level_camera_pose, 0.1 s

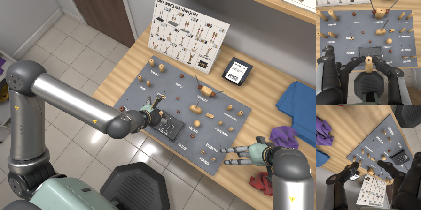R 284 782 81, -8 96 26, -96 0 -27, 45, tips 0 -33 145, 23 103 129, 0 30 147, -23 103 129. L -57 804 238, 33 87 37, 75 0 -66, 12, tips 0 17 144, 23 -86 142, 0 -13 146, -23 -78 145. Base. Camera 1049, -8 94 32, 100 9 0
R571696270492596526404500473045t500500500i500500500m500500500r500500500 L486701309533587537575500434012t500500500i500500500m500500500r500500500 B500500500

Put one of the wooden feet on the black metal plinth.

L487702311532587537575499434000t500487495i500499500m500517492
